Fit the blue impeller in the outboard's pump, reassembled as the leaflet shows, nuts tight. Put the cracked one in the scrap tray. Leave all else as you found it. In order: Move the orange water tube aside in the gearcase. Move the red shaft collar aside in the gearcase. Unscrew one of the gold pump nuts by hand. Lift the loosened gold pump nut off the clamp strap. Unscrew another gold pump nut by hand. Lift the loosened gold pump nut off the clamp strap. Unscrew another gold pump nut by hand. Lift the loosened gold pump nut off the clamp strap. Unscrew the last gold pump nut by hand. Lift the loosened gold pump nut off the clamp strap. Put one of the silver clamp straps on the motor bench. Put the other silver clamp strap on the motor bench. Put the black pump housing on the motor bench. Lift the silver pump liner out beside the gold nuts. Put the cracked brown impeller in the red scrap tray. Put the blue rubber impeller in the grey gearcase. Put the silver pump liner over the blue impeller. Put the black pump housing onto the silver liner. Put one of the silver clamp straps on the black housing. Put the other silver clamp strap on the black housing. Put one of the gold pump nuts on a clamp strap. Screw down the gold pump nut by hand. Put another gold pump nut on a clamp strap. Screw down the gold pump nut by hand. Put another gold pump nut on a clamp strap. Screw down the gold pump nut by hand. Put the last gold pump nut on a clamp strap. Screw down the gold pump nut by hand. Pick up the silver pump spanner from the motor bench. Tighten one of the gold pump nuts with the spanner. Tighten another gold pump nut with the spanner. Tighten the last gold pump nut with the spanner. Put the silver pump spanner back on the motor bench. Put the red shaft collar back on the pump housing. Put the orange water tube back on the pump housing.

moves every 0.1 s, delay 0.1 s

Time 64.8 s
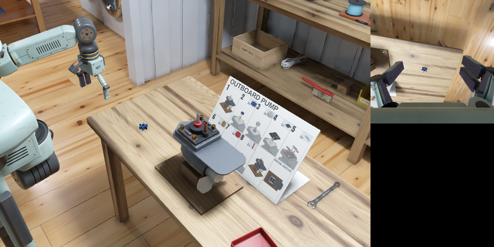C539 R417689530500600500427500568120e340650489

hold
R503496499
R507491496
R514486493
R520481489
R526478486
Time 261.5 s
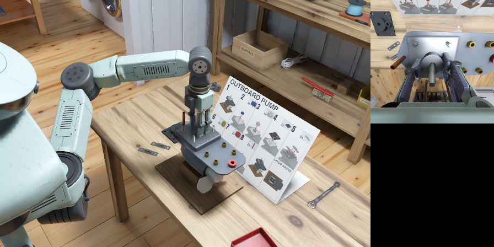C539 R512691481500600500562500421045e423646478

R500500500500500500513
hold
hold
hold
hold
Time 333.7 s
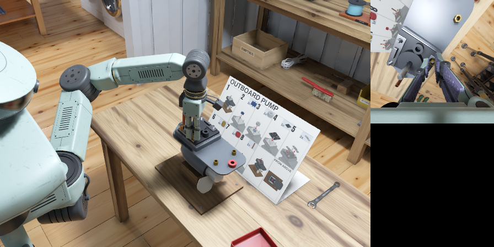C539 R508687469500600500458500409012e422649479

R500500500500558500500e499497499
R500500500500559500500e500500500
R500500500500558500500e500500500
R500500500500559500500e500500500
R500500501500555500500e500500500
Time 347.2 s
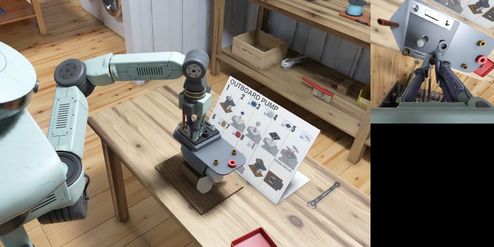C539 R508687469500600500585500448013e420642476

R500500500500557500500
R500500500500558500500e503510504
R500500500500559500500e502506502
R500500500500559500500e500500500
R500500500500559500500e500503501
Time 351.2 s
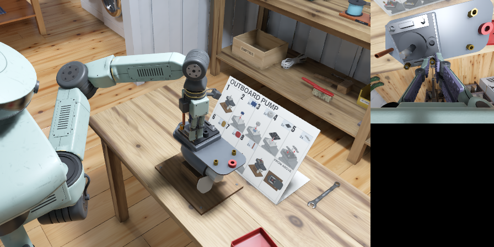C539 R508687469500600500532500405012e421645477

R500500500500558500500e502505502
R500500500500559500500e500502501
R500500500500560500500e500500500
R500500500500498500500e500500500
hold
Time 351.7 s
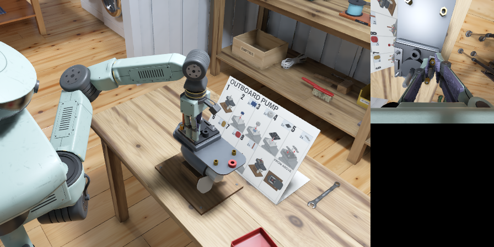C539 R509687469500600500439500421013e422649479

R500500500500489500500
hold
hold
R500500500500500500510
R500500500500500500508
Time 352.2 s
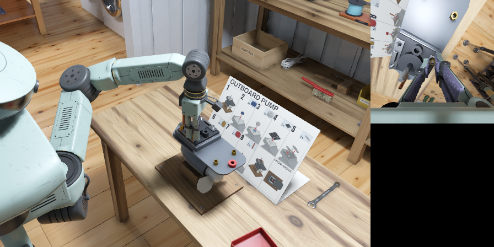C539 R508687469500600500459500409012e422649479

hold
hold
hold
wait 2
R500491500500498500500
R501483499499494500500
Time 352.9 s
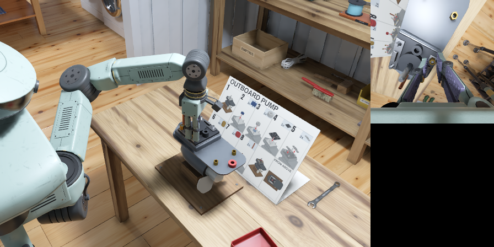C539 R508686469500600500460500408020e422649479

R504482495499483500500
R508487490500471500500
R514495483500460500500
R518502479500453500500
R519508477500450500500e518491495
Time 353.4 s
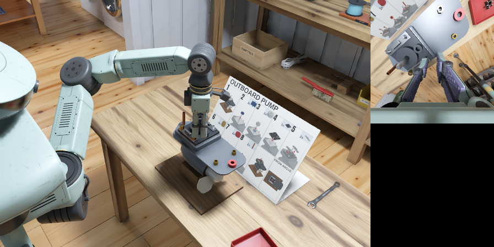C539 R512680464500600500501500400020e425640475

R519512477500448500500e522505501
R518515478500448500500e522507502
R516515479500452500500e520509502
R513513483500460500500e516507501
R510512488499468500500e510502499
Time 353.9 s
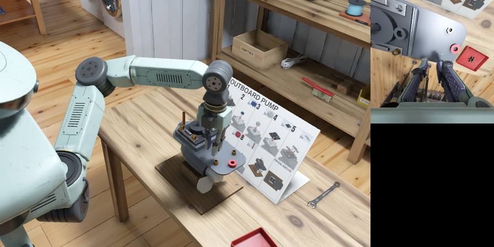C539 R522686452500600500581500442020e436640475

R506509492500477499500e507505501
R503506495500486499500e506512504
R502503498500494500500e504510504
hold
R500500500500500500500
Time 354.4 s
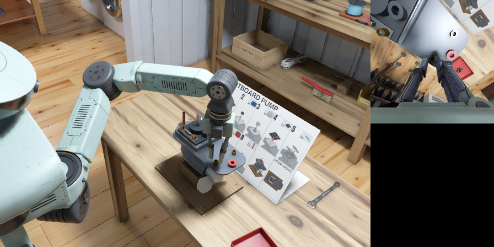C539 R525690448500600500597500475020e440644476

hold
hold
R500504500500505500500
R499508500500510500500
R500512500500508500500
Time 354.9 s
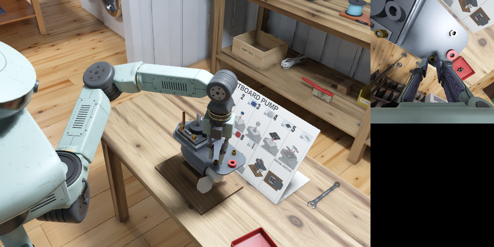C539 R525691448500600500596500471020e440645476

R500514500
R500509500
hold
hold
R500500500500500500480
hold
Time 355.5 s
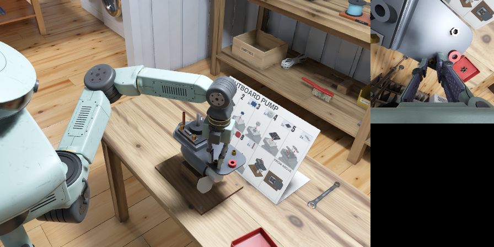C539 R525696448500600500594500466020e440647477

hold
hold
hold
hold
hold
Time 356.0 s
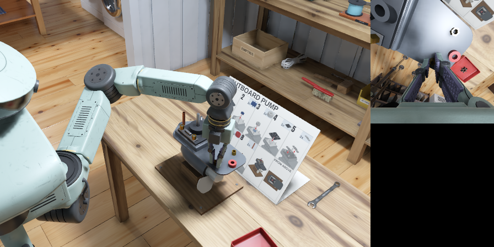C539 R525696448500600500594500466011e440647477

hold
R500491501500496500500
R500482503500490500500
R500475510500479500500
R500473520500468500500
R500474533500458500500
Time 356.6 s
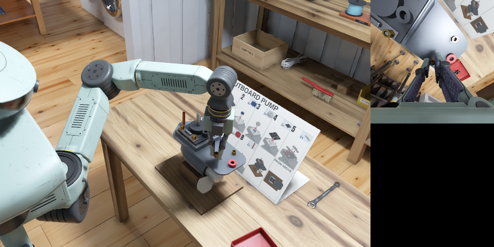C539 R525687452500600500599500489011e440643475

R500478543500452500500e495495498
R500484546500451500500e498502501
R500492546500453500500e498497499
R499498540501460501500e498494497
R499504531501469500500
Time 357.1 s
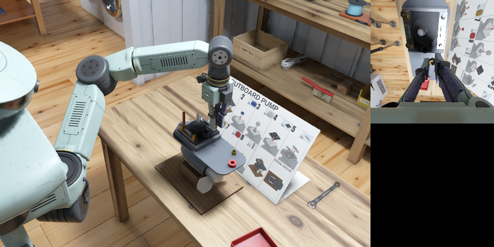C539 R525679475500600499573501569011e437638474

R500509519501478500500
R500510508501488500500
R500507502500495500500
hold
R500501500500500500500
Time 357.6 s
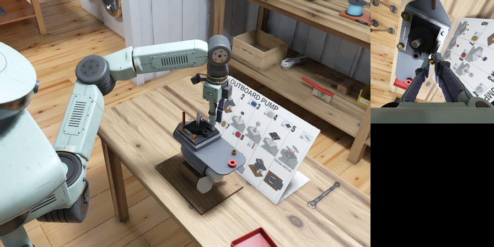C539 R525682482500600500550500587011e436638473

hold
hold
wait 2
R500501500
R500503500
R500505500
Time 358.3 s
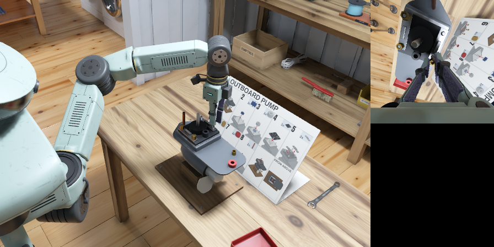C539 R525683482500600500550500586011e436638473

R500505500
R500506500
R500506500
R500506500
R500504500
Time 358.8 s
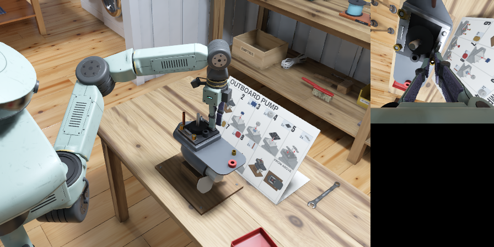C539 R525686481500600500550500586011e436639474

hold
R500501500
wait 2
R500501500500503500500
R500501500500509500500
R500501500500528500500
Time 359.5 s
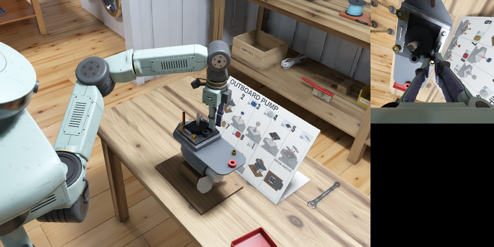C539 R525686482500600500553500585011e436640474

R500501500500548500500
R500501500500557500500
R500501500500558500500
R500501500500558500500
R500501500500560500500
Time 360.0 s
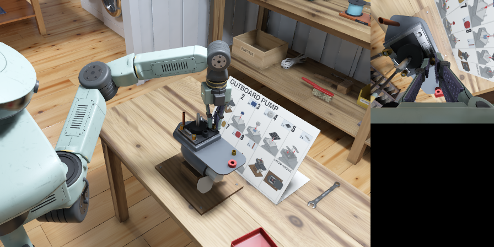C539 R525686482500600500600500510011e437645477

R500501500500560500500
R501501500500558500500
R501501500500559500500e500503501
R501501500500554500510
R500500500500531500507
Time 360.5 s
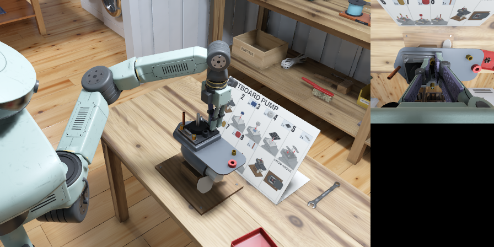C539 R525686482500600500561500421011e438649478

R500500500499503500500
R500499500500473500500
R500499500500452500500
R500500500500442500500
R500500500500442500500
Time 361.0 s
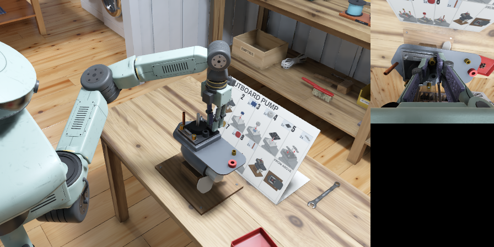C539 R525686482500600500578500437021e438648478

R500499500500442500500
R500499500500441500500
R500500500500442500500
R500500500500441500500e498496498
R500500500500442500500e499500500
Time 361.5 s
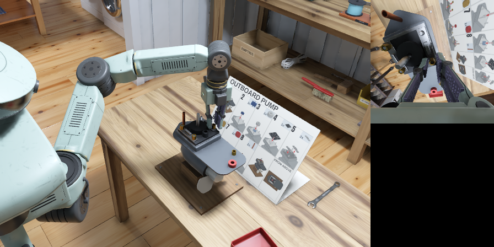C539 R525686482500600500591500541018e436640475

R500500500500447500490
R500500500500468500500
R500500499500497500500
R500500500500527500500
R500500500500548500500
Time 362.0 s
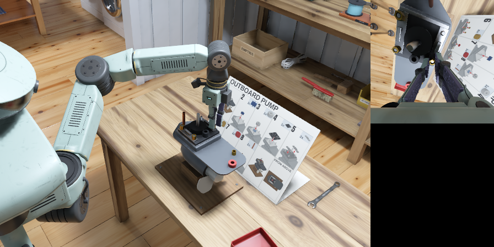C539 R525686482500600500554500584012e436638474

R500500500500558500495
R500500500500558500504
R500500500500558499500
R500500500500559499500
R500500500500559500500
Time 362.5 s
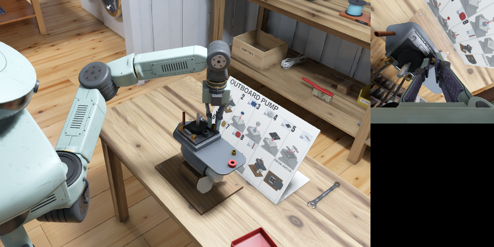C539 R525686482500600500600500499012e437645477

R500500500500559500500e505516505
R500500500500559500500e503509503
R501500500500556500500e500498499
R500500500500534500500
R500500500500511500500
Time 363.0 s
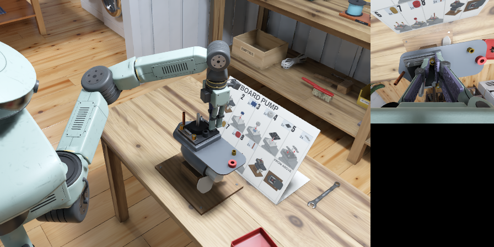C539 R525686482500600500544500410012e438649478

hold
hold
R500500500500497500510
R500500500500491500507
R500500500500472500500
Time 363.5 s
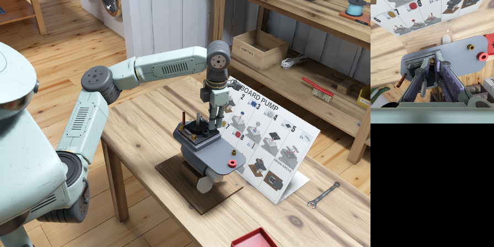C539 R525686482500600500537500407012e438649478

R500500500499452500500
R500500500499443500500
R500500500500441500500
R500500500500441500500
R500500500500442500500
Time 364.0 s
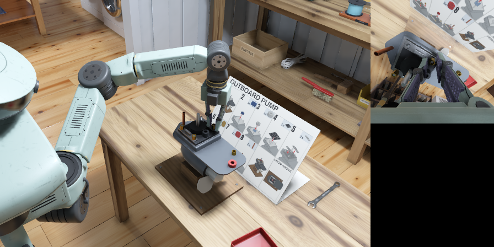C539 R525687482500600500594500466019e436644476

R500500500500441500500e500495498
R500499500500442500500e500500500
R500500500500442500500
R500500500500446500490
R500500499500468500500
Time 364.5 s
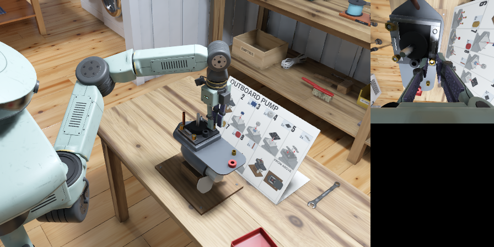C539 R525686482500600500566500576019e436639474

R500500500500497500500
R500500500499527500500
R500500501500548500500
R500500501500557500500
R500500501500560500495
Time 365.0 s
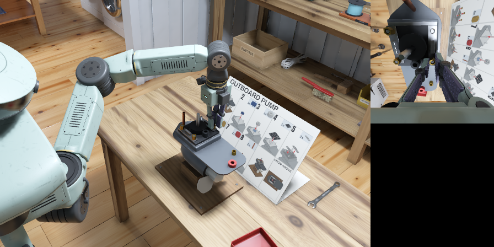C539 R525686482500600500586500551012e436640474

R500500500500558500500
R500500500500558499504
R500500500500560499500
R501500500500560500500
R501500500500559500500
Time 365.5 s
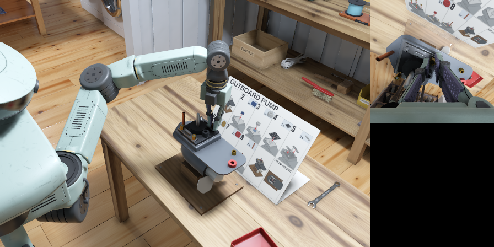C539 R525686482500600500584500445012e437647477

R500500500500553500510e500503501
R500500500500530500507e498495499
R500500500500504500500
R500500500499474499500
R500500500500452500500
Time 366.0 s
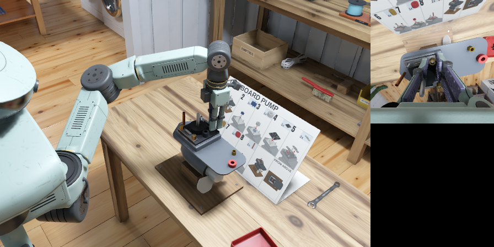C539 R525686482500600500541500409019e438648478

R500500500500443500500
R500500499500441500500
R499500500500441500500
R500499500500441500500e498489495
R500499500500441500500e500499499
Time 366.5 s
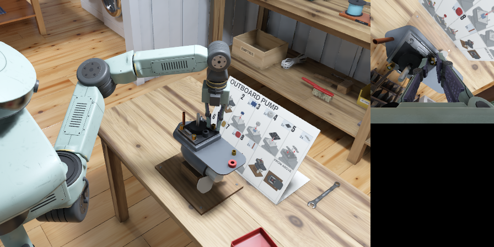C539 R525687482500600500599500486019e436641475

R500500500500442500500
R500500500500442500500e500501501
R500500500500446500490
R501501500500469500500
R500500500500497500500
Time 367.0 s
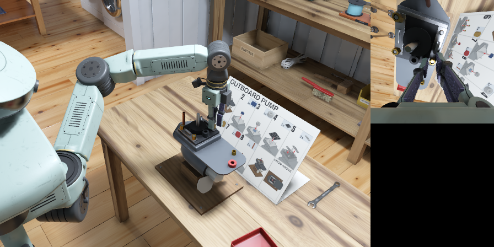C539 R525687482500600500554500584016e436640475

R500499500500526500500e501510504
R500499500500548500500
R500499500500557500495
R500499500500559499500
R500499500500558499500
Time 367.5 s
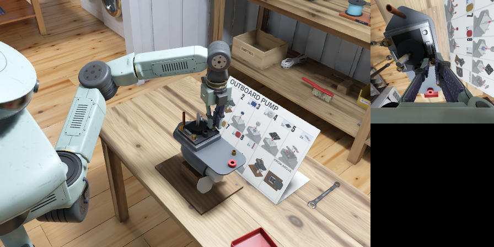C539 R525687482500600500595500531012e437644476

R500499500500559500500
R501499500500559500500
R501499500500559500500e502505501
R500499500500558500500e500500500
R500499500500554500500
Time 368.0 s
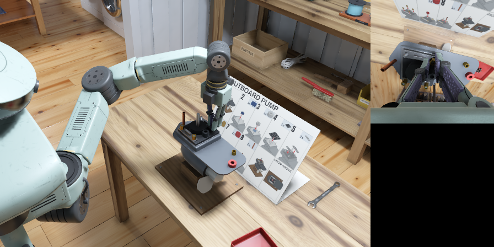C539 R525687482500600500570500429012e438650478

R500499500500535500500
hold
hold
R500499500500500500504
R500499500500500500510
